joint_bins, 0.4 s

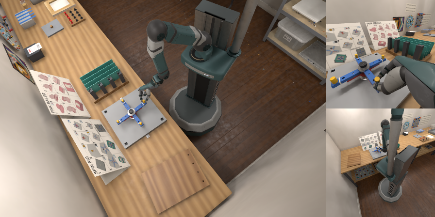R joints 30 46 142 -59 59, 463 -189 913, 64 23 -73, 29 -96 -5, 4, tips 15 33 124, 16 59 125, 7 45 63. Torso joints 722. Base. Camera 844 347 2100, -31 -30 -90, -57 82 -8

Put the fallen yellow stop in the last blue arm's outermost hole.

128 130 127 126 128 0 128 128 128 128 128 128 128 128 128 128 128 128 128
